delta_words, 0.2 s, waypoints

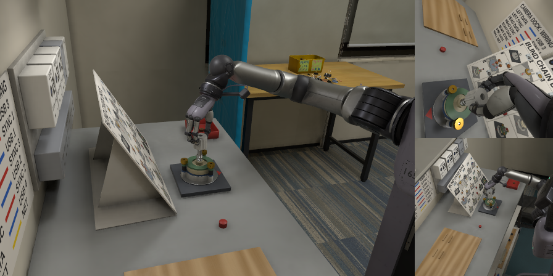R -5 412 852, 0 100 0, -64 0 -77, 31, tips 13 16 104, 20 59 105, 5 59 106, -8 36 47. Base. Camera 546, 2 43 90, 100 -4 0

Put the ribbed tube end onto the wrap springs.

R down 18 away 1 tipaway 1 tipleft 1 close 15t501511498i499494499m500495498r500500500 B500500500
